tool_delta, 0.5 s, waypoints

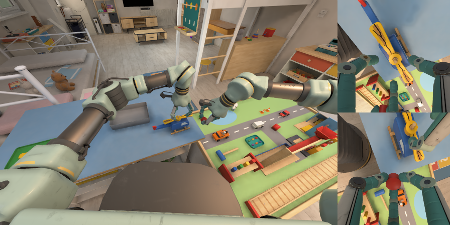R 184 453 362, -32 94 13, 46 3 88, 24, tips 0 -20 146, 17 10 146, -17 10 146. L 58 460 410, 0 100 0, -35 0 94, 66, tips 0 41 146, 36 -21 146, -35 -21 147. Base. Camera 595, 0 74 67, 100 0 0

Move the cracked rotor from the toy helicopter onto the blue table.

R500500500500500500485t500508497i492496496m508494496 L501499528500500500487t500493500i494503500m506504500 B500501500
